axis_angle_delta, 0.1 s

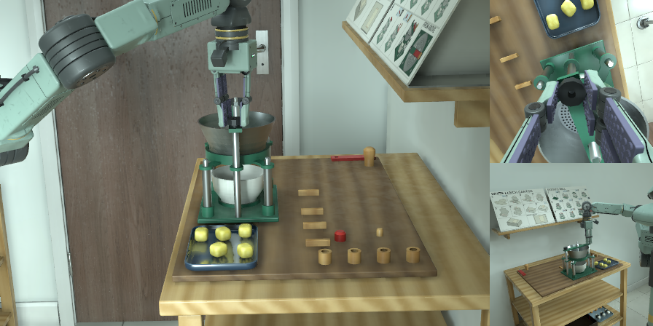R 691 59 235, 0 0 -100, -95 33 0, 27. Base. Camera 741 -1438 589, -2 96 -29, 100 1 -3

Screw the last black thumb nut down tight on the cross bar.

position: -0.1 0.1 -0.1; gripper: 3.7
base: 0.0 0.0 0.0
